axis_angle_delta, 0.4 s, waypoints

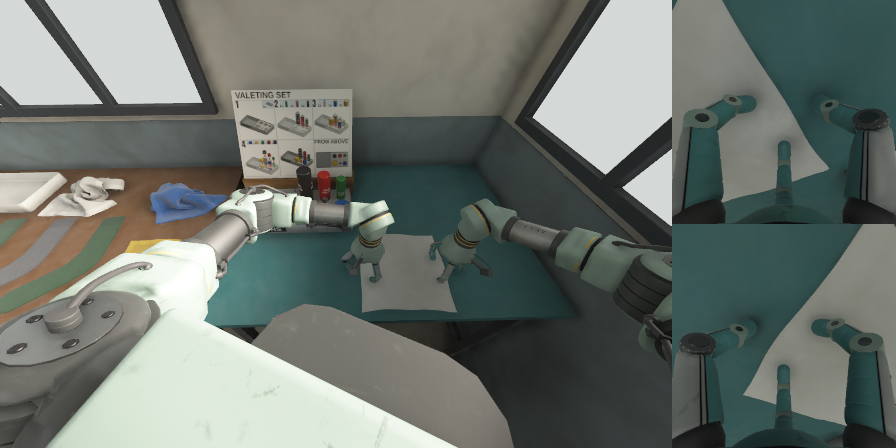R 550 -157 15, 0 0 -100, -37 93 0, 71, tips 0 -44 147, 38 21 146, -38 21 147. L 458 78 15, 0 0 -100, -36 93 0, 71, tips 0 44 147, 38 -22 146, -38 -22 146. Base. Head 22 50. Camera 97 29 652, 59 24 -77, 38 -93 0

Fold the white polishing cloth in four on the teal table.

right position: 0.0 0.0 -0.3; rotation: -0.76 0.64 0.11 0.1; gripper: 7.2; thumb: 0.0 0.0 0.0; index: 0.0 0.1 -0.1; middle: 0.0 0.0 0.0
left position: 0.0 0.1 -0.3; rotation: 0.41 0.90 0.16 0.3; gripper: 5.8; thumb: 0.0 0.0 0.0; index: -0.9 0.5 0.0; middle: 0.9 0.5 0.0
